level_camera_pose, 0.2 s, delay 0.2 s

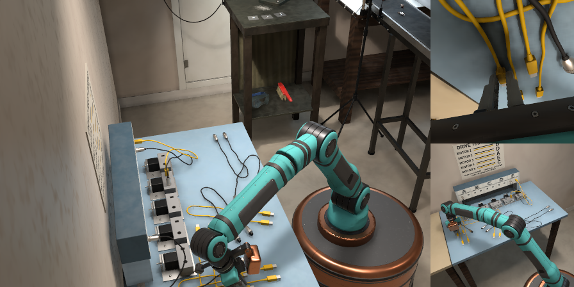R 34 1262 970, 43 90 5, -12 1 99, 14. Base. Camera 1283, -2 59 81, 100 4 0
R509815493543590505488501599014 B500500500

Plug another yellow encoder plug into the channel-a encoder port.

R509801495533594498505500600000
